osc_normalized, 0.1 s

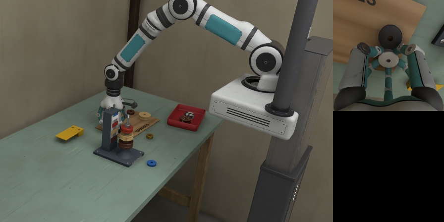R 638 125 23, 0 0 -100, 59 81 0, 45, tips 0 -31 146, 29 -9 147, 18 25 146, -18 24 146, -29 -9 147. Camera -269 1315 789, 43 -80 -41, -85 -52 12

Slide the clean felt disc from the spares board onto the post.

[-0.001, 0.001, 0.082, -0.003, 0.002, 0.011, 0.62, 0.000, 0.000, 0.000, 0.000, 0.000, 0.000, 0.000, 0.000, 0.000, -0.007, 0.010, 0.005, 0.000, 0.000, 0.000]
